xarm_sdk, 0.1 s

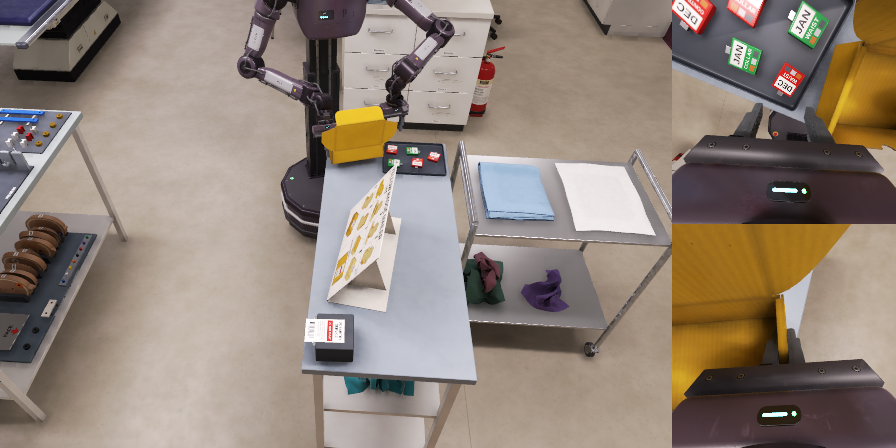R 498 -101 878, 64 0 -77, 0 -100 0, 9. L 444 179 913, 5 1 -100, 4 -100 0, 60. Base. Camera 2057 -479 2181, -66 17 -73, 24 97 1
right.set_servo_cartesian([498.0, -101.0, 877.7, 179.9, -39.9, 0.2])
right.set_gripper_position(70)
left.set_servo_cartesian([443.8, 178.6, 913.1, -179.8, -3.1, 2.0])
left.set_gripper_position(466)
base.move(0.0, 0.0, 0.0)

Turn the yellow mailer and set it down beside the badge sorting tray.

right.set_servo_cartesian([497.7, -100.7, 877.9, 180.1, -40.0, 0.0])
right.set_gripper_position(0)
left.set_servo_cartesian([443.6, 178.8, 913.1, -179.8, -3.2, 2.0])
base.move(-3.4, 44.1, -5.3)
